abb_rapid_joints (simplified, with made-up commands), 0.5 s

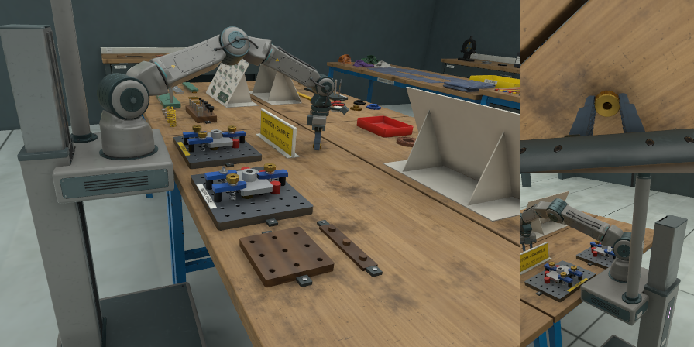R joints -21 66 -32 58 33 63 20, 731 79 18, 0 1 -100, -50 -87 -1, 30. Torso joints 543. Base. Camera 59 -1111 460, 32 86 -39, 94 -34 3
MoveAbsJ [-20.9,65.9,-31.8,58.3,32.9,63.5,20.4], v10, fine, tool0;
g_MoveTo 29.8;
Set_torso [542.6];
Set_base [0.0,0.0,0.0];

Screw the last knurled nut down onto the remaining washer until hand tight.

MoveAbsJ [-21.6,55.2,-32.0,64.8,28.6,67.0,13.4], v200, fine, tool0;
g_MoveTo 0.2;
